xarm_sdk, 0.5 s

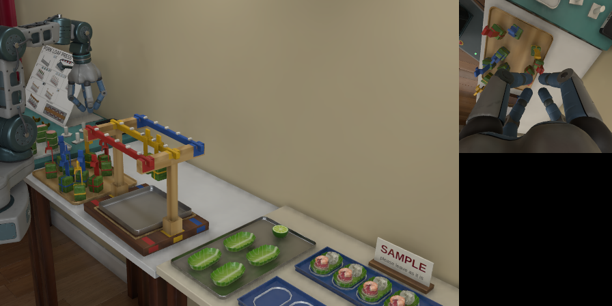R 398 338 246, 8 3 -100, 100 3 8, 23, tips 0 -21 158, 21 0 157, 0 21 157, -21 0 157. Base. Camera 235 -1571 879, 31 87 -39, 95 -32 3
arm.set_servo_cartesian([397.9, 337.8, 246.5, 175.5, -1.6, 92.0])
arm.set_gripper_position(120)
arm.move_thumb(0.0, -20.9, 157.5)
arm.move_index(21.0, 0.0, 157.4)
arm.move_middle(0.0, 20.8, 157.4)
arm.move_ring(-21.3, 0.0, 157.2)
base.move(0.0, 0.0, 0.0)

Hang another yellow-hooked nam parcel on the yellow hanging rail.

arm.set_servo_cartesian([389.9, 367.5, 165.9, 179.9, -0.1, 86.8])
arm.set_gripper_position(121)
arm.move_thumb(0.0, -20.6, 157.2)
arm.move_index(21.3, 0.0, 157.5)
arm.move_middle(0.0, 20.4, 156.8)
arm.move_ring(-21.4, 0.0, 157.2)
